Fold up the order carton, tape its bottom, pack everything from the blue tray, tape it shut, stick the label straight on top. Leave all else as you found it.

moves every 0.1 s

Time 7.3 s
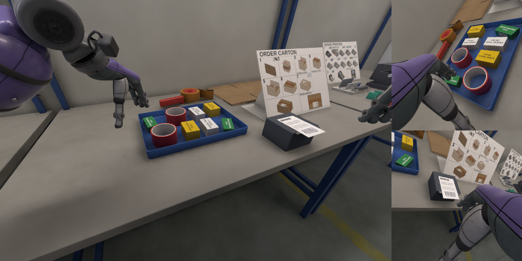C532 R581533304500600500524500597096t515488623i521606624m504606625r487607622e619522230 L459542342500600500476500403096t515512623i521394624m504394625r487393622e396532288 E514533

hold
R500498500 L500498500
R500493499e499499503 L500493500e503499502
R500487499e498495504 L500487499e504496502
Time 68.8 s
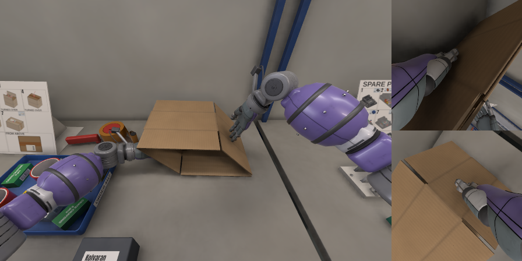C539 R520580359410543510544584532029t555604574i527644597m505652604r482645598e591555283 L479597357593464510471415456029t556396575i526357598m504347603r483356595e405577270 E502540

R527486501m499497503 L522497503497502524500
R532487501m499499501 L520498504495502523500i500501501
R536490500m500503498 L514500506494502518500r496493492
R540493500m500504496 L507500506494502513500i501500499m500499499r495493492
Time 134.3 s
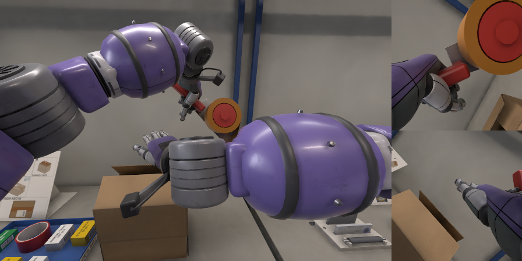C514 R476548337485582555457445571029t555604574i527644597m505653602r482645598e570519286 L490517376458588523469511405000t515466624i518465594m506463567r490465561e449504298 E508514

R467537539490497502500 L504490514508506525500
R471536543490497502500 L503494511507505525500
R476534544492498502500 L504500508507504526500
R483533539494498502500 L505507506506503525500e516502501
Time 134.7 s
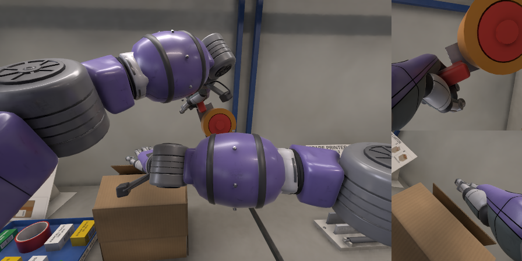C514 R463563354481589541455455577029t555604574i527644597m505653602r482645598e555528291 L490514382430562536459506409000t515466624i518465594m506463567r490465561e458503297 E508514

R490533528495499502500 L506516504505502526500e514505501
R495534518 L505520502505501525500
R499534508e495520501 L504515501502500514500
R501533503 L501503500500500503500
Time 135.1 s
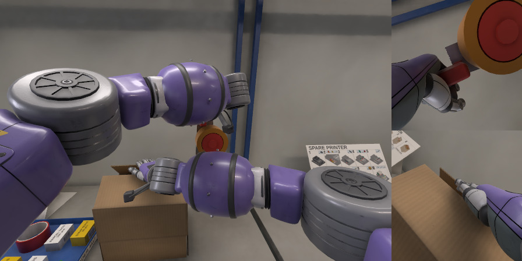C514 R459578362479591537455458579030t555604574i527645595m505653602r482645598e548537293 L492520384415533540456497410000t515466624i518465594m506463567r490465561e463506298 E508514

R501535500500500500500i500500499
R501538500t501499501i500499500
R501537501i500498502r500497503e499530498
R501535501t501498502e499535496
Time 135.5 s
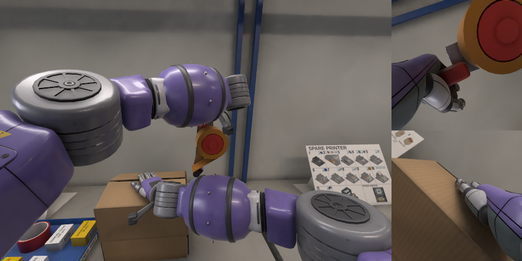C513 R459592363478590538455457578029t554605573i527646594m505654601r483645598e548548293 L492520384415533540456497410000t515466624i518465594m506463567r490465561e463506298 E508514

R501525500r500498502e498524497
R502514500t503497503i499498503m500498502r500499501e499509498
Ri499498503m499498503r499499500
R501512501498500498500i499497504m499497503r499499501 L499501502499500499500
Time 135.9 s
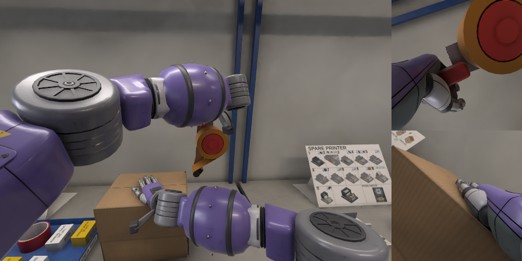C513 R459595363477590538456456578030t554605574i527645595m505655600r483647595e548554292 L492520384415533540456497410000t515466624i518465594m506463567r490465561e463506299 E508514

Rt502498502m499497504r499498502
Ri499496504m499496504 L500499501
Rt502498502m499496505r499497503
Ri498496505
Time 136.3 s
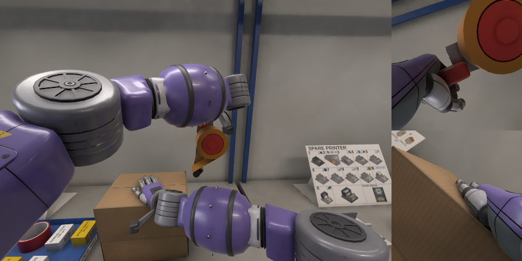C513 R459595363477589538456455578030t553605574i527644595m504655600r482646595e548554292 L492520384415533540456497410000t515466624i518465594m506463567r490465561e463506299 E508514

L499501502
Rm500496505r499497503
Rt503498502m500495505
Ri499495505m500496505r499498503
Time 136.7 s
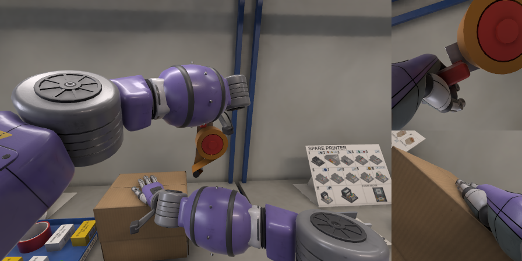C513 R459595363476589539455455577030t554604575i526644596m504654601r482645596e548554292 L492520384415533540456497410000t515466624i518465594m506463567r490465561e463507299 E508514

Rt504498502m500495505r499499502
Rt505497502i499496504r500498503
Ri500496505r500497504 L502509501499501500500
Rt505497502m501495506r501496504 L505526501499501503500
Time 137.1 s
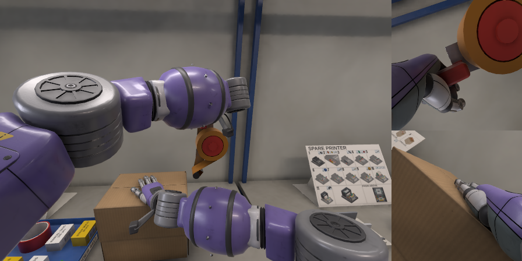C513 R459595363477589539456455578030t556604575i526644596m504654601r482646597e548554292 L492523384415532541456496411000t515466624i518465594m506463567r490465561e463507299 E508514

L508540501498502505500
Rt505497501r501496504 L510543501498503505500
L508540500498502505500
Rt503498501r500496505 L503535501498502505500e505513505
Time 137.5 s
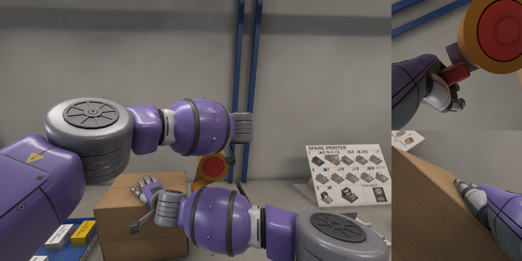C513 R459595363476589539456455577031t557603574i527644597m505654601r483645597e548554292 L496540384413525543454489412000t515466624i518465594m506463567r490465561e464515302 E508514

Ri499496504 L496523502498501503500
L487509503
Rt502498501 L480500505499500500500
L479498505
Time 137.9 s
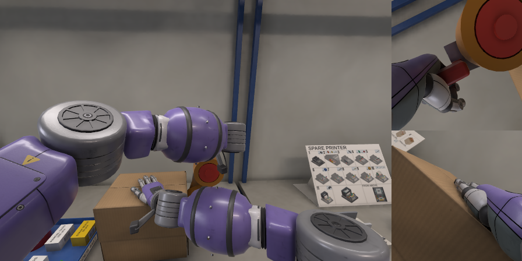C513 R459595363476589539456454577030t556603574i527643597m505654602r483645597e548554292 L490544385413523543453487413000t515466624i518465594m506463567r491465561e461516303 E508514

Rt502499501m499495505 L478498505500500501500m499496497r499496497
Rt504498501 L478498505499500502500
Rt502499501i498496504r499496504 L481499504r499497495
Rm499495505 Lm499496496r500498493
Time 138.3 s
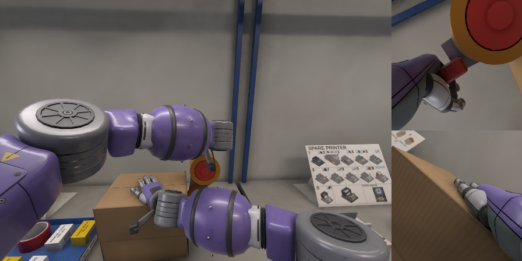C513 R459595363477589539456454577030t557603574i527643597m504654602r482645597e548554292 L484543386413523543454488412000t515466624i518465594m505462567r490465564e454515303 E508514

L495500502m499497495r500499490
Ri499496504 L496500502499501503500
Rm500494506
Rt501499501r500496505
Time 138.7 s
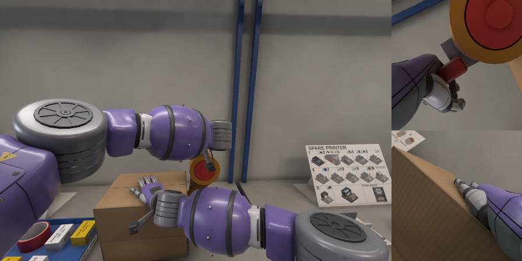C513 R459595363477589539456454577030t557604574i526643596m504653601r482645597e548554292 L484543386413523543453488412000t515466624i518465594m505462567r491466563e454515303 E508514

Rt500499501i499495505
Rm500493507
Rt500499502i500496505r500496504
Rm500493508r500497504 L496495502
Rr500496504 L495488502
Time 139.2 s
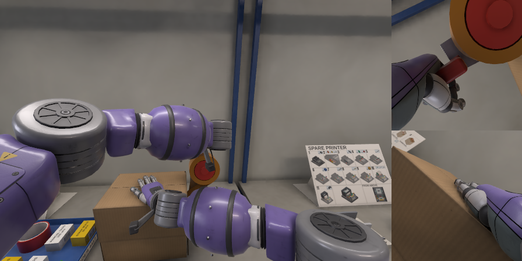C513 R459595363477589539455454577030t556604575i526643597m504653602r482645597e548554292 L483543386413524543453488412000t515466624i518465594m505462567r491466563e453515303 E508514

Rr501497503 L494482502499501502500e498488496
Rt501499501m501494507 L493481501
Rr501496504 L492481501500500501500
L490484500500500499500
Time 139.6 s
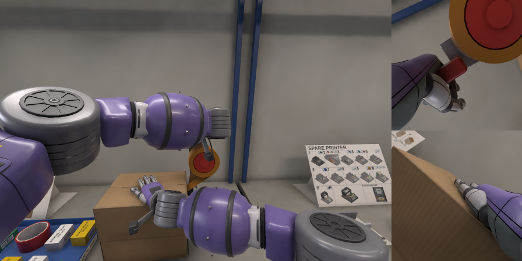C513 R459595363477589539456454577030t556604575i526644597m504654602r482645597e548554292 L482535386413525543453489412000t515466624i518465594m505462567r491466563e453511302 E508514

L487487499500501497500
L485490498499501496500
L484493498499501495500
Rm501494506 L482496498500501495500
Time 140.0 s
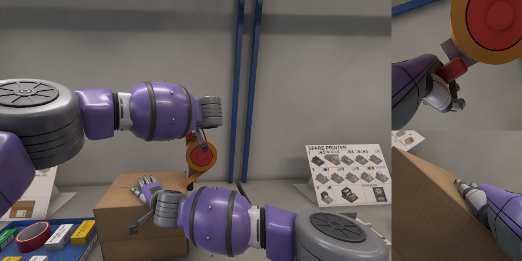C513 R459595363477589539456454577030t556604575i527643597m504654602r482645597e548554292 L478531385416533543452494412000t515466624i518465594m505462567r491466563e446508300 E508514

L481500499500501494500
L481504499499500494500
Rt500499501 L481503500499500494500
L480503499500500494500
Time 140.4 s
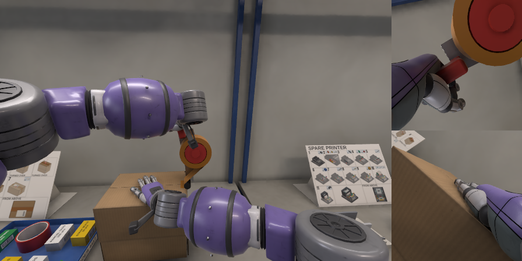C513 R459595363477589539456454577030t556604574i527643597m504654602r482645597e548554292 L471531383421543544452501412000t515466624i518465594m505462566r490466562e436509299 E508514

L478505499500500493500e476500494
L477508500500500492500
Rt500500501 L476511500500500492500
Rt499500501m500494506r500496505 L477513500500501492500
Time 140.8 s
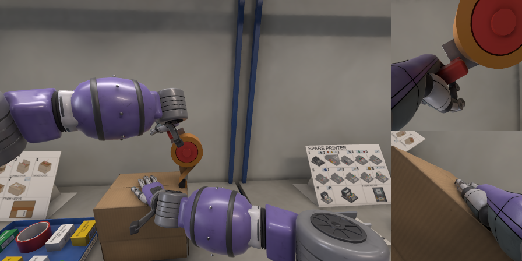C513 R459595363477589539456454577030t555604574i527643597m505653602r483645597e548555292 L463533383427552545453509412000t514466624i518465594m505462566r490466561e425510297 E508514

Rt500500501 L478513500500501492500
L477513500500500492500
Rr501496504 L477513500500500492500
Rt501499501r501497504 L477512500500500492500
